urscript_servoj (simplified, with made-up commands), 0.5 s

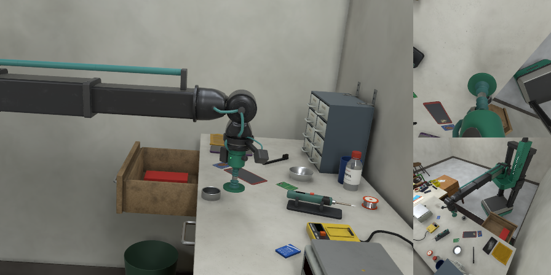R joints -27 91 208 208 0 -91 -137, 848 410 820, 0 0 -100, -28 -96 0, 0. Torso joints 493. Camera 1242 -404 1207, -49 83 -29, 85 52 7
servoj([-0.4754, 1.5928, 0.208, 0.208, -0.0019, -1.5896, -2.3854])
rq_move(255)
set_torso([0.493])

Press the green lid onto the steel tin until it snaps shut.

servoj([-0.5572, 1.5990, 0.184, 0.184, 0.0001, -1.5980, -2.3037])
